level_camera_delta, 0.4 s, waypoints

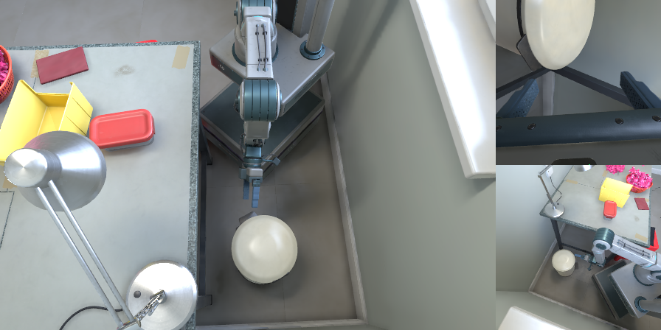R 6 1097 304, -6 48 -88, 26 -84 -48, 110. Camera 1576, 0 93 37, 100 0 0

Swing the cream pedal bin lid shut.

done
